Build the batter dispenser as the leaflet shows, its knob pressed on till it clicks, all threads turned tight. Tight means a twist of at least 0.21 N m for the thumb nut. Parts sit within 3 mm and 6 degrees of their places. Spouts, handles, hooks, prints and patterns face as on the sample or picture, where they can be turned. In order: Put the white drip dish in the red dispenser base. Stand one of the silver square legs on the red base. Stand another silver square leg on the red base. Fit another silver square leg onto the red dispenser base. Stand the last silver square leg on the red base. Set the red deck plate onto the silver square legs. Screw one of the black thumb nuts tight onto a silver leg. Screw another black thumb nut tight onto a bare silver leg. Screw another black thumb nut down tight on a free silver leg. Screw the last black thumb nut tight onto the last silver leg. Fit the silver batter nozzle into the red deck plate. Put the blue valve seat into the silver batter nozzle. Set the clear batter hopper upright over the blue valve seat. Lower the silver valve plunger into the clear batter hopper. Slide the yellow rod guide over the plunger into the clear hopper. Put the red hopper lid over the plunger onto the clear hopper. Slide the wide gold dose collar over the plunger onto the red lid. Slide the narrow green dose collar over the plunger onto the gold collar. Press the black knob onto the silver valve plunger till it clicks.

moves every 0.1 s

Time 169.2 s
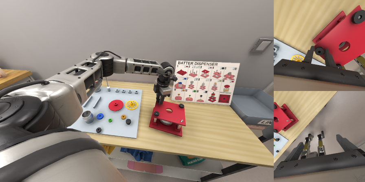C540 R584551260500600500578500437110e614508195 L534604347500600500534500406034e464537334 E539539

L500500500500446500500
L500500500500446500500e500498500
L500500500500445500500
L500500500500445500500
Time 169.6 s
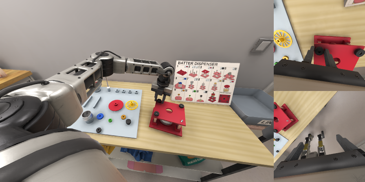C540 R584552260500600500578500437110e614508195 L534604347500600500593500462034e464537334 E539539

L500500500500445500500
L500500500500445500500
L500500500500445500500
L499500500500445500500e499499500
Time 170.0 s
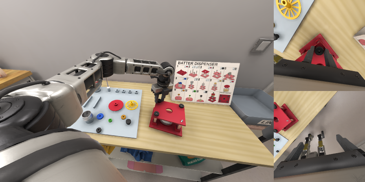C540 R584552260500600500578500437110e614508195 L534604347500600500590500544034e464538334 E539539

L499500500500446500500
L500500500500446500500
L500501500500445500500
L501500500500449500500
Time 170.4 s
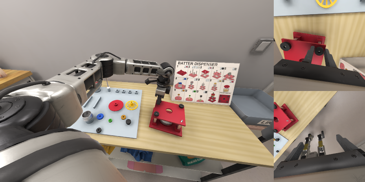C540 R584552260500600500578500437110e614509195 L534605347500600500529500596034e464539334 E539539

L500500500500468500500
L500500500
hold
L500500500500500500482
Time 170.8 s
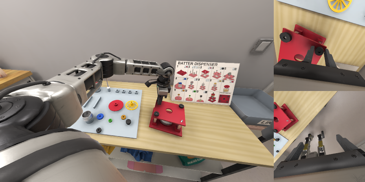C540 R584552260500600500578500437110e614509195 L534605347500600500511500599032e464539334 E539539

hold
hold
hold
L500500500500504500500
L500500500500524500500e499497500
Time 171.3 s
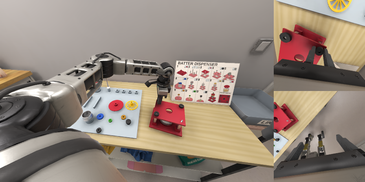C540 R584552260500600500578500437110e614509195 L534605347500600500513500599027e464539334 E539539

L500500500500544500500
L500500499500553500500
L500500499500554500500
L500500499500555500500
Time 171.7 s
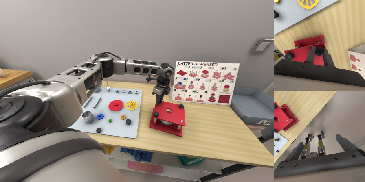C540 R584552260500600500578500437110e614509195 L534605347500600501576499565027e464539334 E539539

L500500499499555500500
L500500499499555500500
L500500499500555501500
L500500499500555501500e501497500
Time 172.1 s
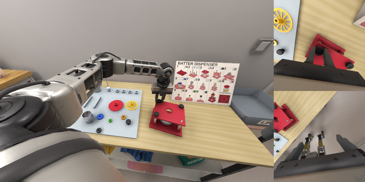C540 R584552260500600500578500437110e614509195 L534605347500600500599500487027e464539334 E539539

L499500500500555500500
L499500500500555500500
L499500500500554501500
L499500500500554501500
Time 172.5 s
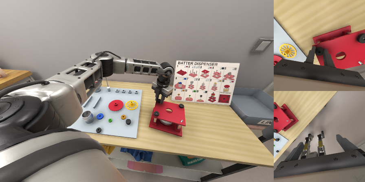C540 R584552260500600500578500437110e614508195 L534605347500600500557500418027e464538334 E539539

L499500500500555500500
L499500500500555500500
L499500500500555501500e501496500
L499500500500555501500
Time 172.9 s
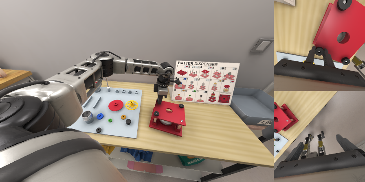C540 R584552260500600500578500437110e614508195 L534605347500600500477500403027e464537334 E539539

L499500500500555500500
L499500500500555500500
L499500501500555500500
L500500501500555500500
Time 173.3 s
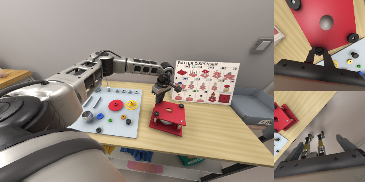C540 R584551260500600500578500437110e614508195 L534605347500600500418500443027e464537334 E539539

L500500501500554500500
L500500500500554500500
L500500500500555500500
L500500500500555500500e500497500
